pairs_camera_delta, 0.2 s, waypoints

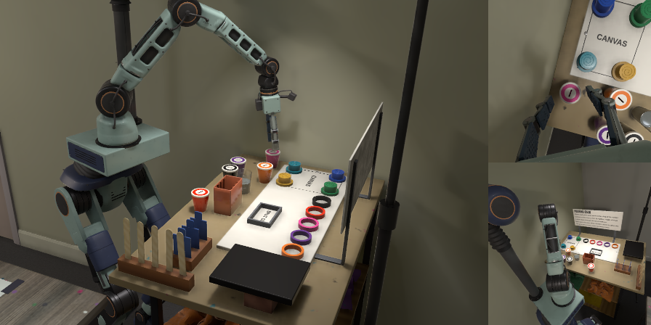R 106 -80 1811, 10 90 42, 13 41 -90, 78. Base. Camera 775, 2 -91 -41

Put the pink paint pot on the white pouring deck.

position x=+0 y=+5 z=+2 | base forward=+0 left=+0 turn_left=+0.0
